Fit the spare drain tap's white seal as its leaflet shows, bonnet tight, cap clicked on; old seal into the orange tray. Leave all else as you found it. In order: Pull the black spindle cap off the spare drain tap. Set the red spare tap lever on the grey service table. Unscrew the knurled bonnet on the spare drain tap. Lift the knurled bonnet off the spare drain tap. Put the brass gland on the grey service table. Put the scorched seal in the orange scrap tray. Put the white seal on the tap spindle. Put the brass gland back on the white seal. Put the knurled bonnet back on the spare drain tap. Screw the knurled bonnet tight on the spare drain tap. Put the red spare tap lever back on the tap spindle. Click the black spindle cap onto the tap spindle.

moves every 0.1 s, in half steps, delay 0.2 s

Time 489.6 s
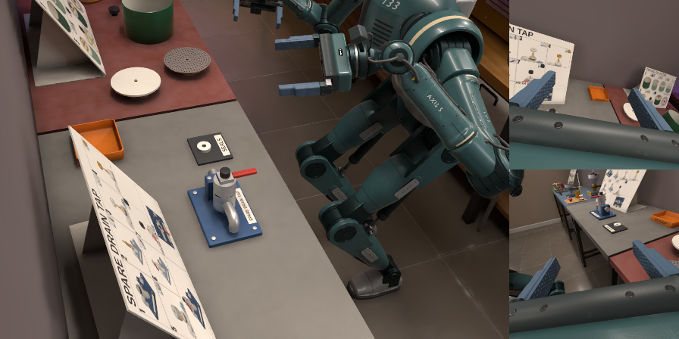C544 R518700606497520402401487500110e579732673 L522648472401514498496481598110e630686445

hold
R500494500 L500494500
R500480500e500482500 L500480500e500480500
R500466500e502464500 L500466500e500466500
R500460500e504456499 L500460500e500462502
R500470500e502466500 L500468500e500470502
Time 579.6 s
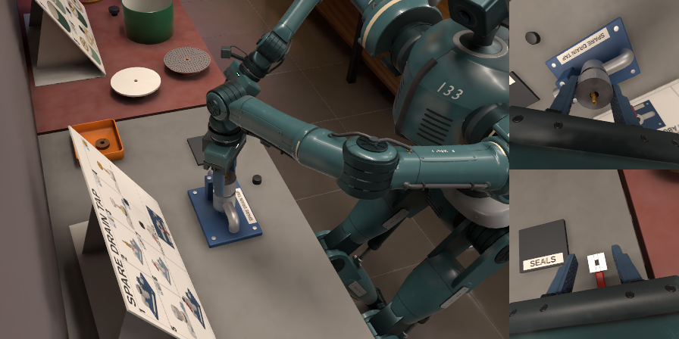C544 R491729539440577478466500594052e568656605 L499714458500600500466500406052e555652409

L498500498500394500500
L500500500498390500500
L500500498498390500500
L500500500498392500500
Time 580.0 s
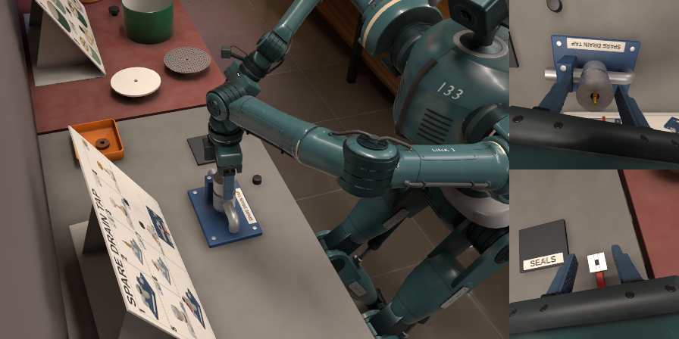C544 R491729539440577478466500594052e568656605 L499714458500600500530500404065e555652409

L500500500500392500500e501486504
L500500502500390500500
L500498500498390500500
L500500500498390500500
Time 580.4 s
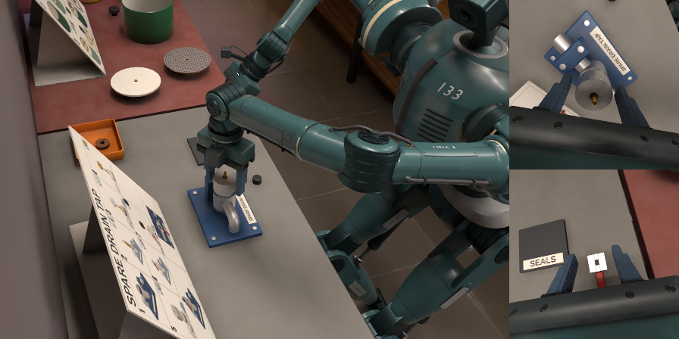C544 R491729539440577478466500594052e568656605 L499714458500600500588500453065e555650410

L500500500498390500500
L500500500498390500500
L500500500500392502500
L500500500500390502500
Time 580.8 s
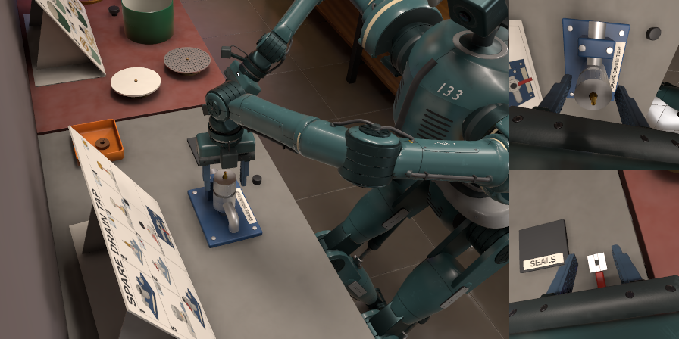C544 R491729539440577478466500594052e568656605 L499714458500600500595500530065e555648410

L500500498498390500500
L500500500498392498500
L500500500498390500500
L500500498498390500500e503484506
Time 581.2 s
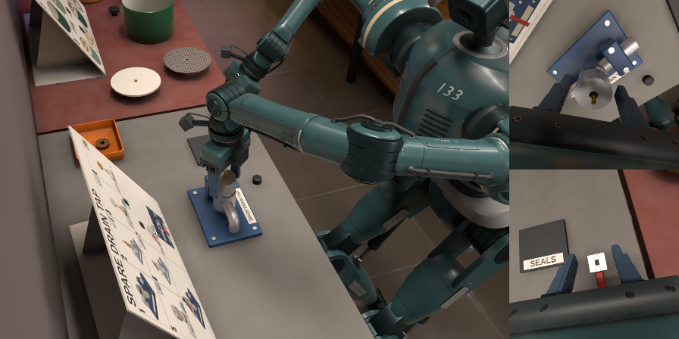C544 R491729539440577478466500594052e568656605 L499714458500600500546500589065e556646411

L500500500500392500500
L500500500500390500500
L500500500498390500500
L500498500498390500500
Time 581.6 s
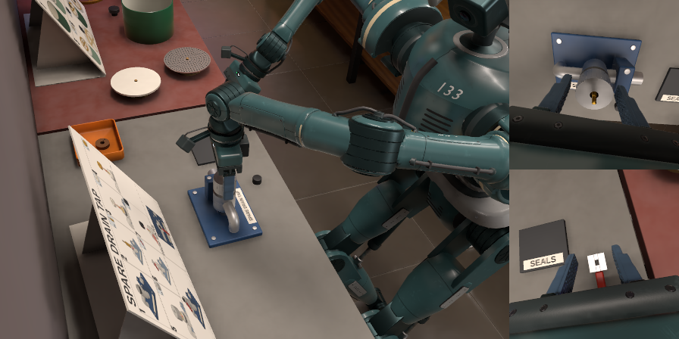C544 R491729539440577478466500594052e568656605 L499714458500600500470500595065e556643412

L500500500498392500500
L500500500498390500500
L500500500498390500500e504480513
L500500500500392500500
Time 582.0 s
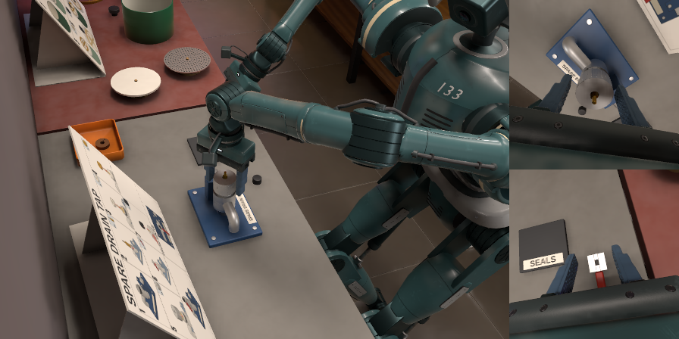C544 R491729539440577478466500594052e568656605 L499714458500600500411500546065e556641413

L500500500498390500500
L500500500498396500472
L500498500500428500500
L502500500500472500500
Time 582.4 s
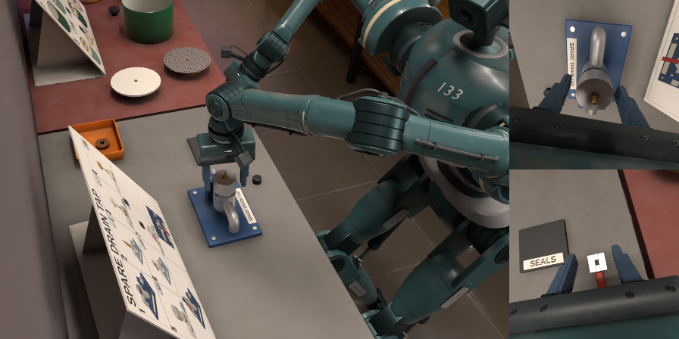C544 R491729539440577478466500594052e568656605 L499714458500600500405500469065e557637416

L500502500500534500500
L502502500500586500500
L502502502502612500500
L502502502502618498500
